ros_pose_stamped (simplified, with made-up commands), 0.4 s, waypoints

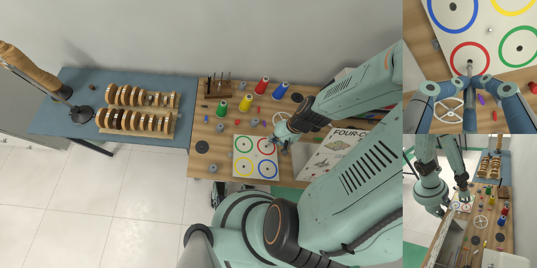R 280 -77 110, 0 0 -100, 71 70 0, 2, tips 0 -9 146, 8 5 146, -8 4 146. Base. Camera 29 216 740, 36 4 -93, 11 -99 0
pose: {position: {x: 0.2805, y: -0.0775, z: 0.1098}, orientation: {x: 0.384, y: 0.923, z: 0.002, w: 0.000}}
gripper: {position: 0.0020}
thumb: {thumb_x: 0.0000, thumb_y: -0.0090, thumb_z: 0.1457}
index: {index_x: 0.0075, index_y: 0.0047, index_z: 0.1461}
middle: {middle_x: -0.0081, middle_y: 0.0043, middle_z: 0.1459}
base: {forward: 0.0000, left: 0.0000, turn_left: 0.000}

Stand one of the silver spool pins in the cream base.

pose: {position: {x: 0.2793, y: -0.0767, z: 0.1024}, orientation: {x: 0.385, y: 0.923, z: 0.002, w: 0.000}}
gripper: {position: 0.0000}
thumb: {thumb_x: 0.0000, thumb_y: 0.0039, thumb_z: 0.1382}
index: {index_x: -0.0090, index_y: -0.0068, index_z: 0.1341}
middle: {middle_x: 0.0099, middle_y: -0.0047, middle_z: 0.1339}
base: {forward: -0.0001, left: 0.0003, turn_left: 0.001}
